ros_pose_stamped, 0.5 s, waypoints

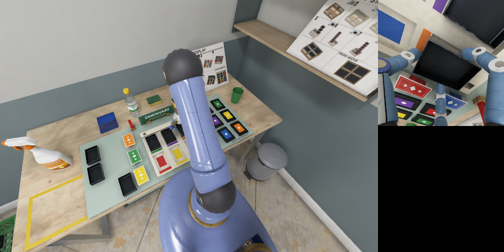R 472 -96 60, -3 -5 -100, 100 0 -3, 72, tips 0 -44 146, 38 22 147, -38 22 147. Base. Camera 5 116 780, 52 -28 -81, -47 -88 0
pose: {position: {x: 0.4717, y: -0.0959, z: 0.0600}, orientation: {x: 0.707, y: 0.707, z: -0.028, w: 0.005}}
gripper: {position: 0.0716}
thumb: {thumb_x: 0.0000, thumb_y: -0.0435, thumb_z: 0.1462}
index: {index_x: 0.0384, index_y: 0.0218, index_z: 0.1467}
middle: {middle_x: -0.0381, middle_y: 0.0215, middle_z: 0.1467}
base: {forward: 0.0000, left: 0.0000, turn_left: 0.000}

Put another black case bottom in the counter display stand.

pose: {position: {x: 0.4722, y: -0.0984, z: 0.0526}, orientation: {x: 0.707, y: 0.707, z: -0.033, w: 0.007}}
gripper: {position: 0.0570}
thumb: {thumb_x: 0.0000, thumb_y: -0.0408, thumb_z: 0.1458}
index: {index_x: 0.0336, index_y: 0.0199, index_z: 0.1460}
middle: {middle_x: -0.0329, middle_y: 0.0186, middle_z: 0.1467}
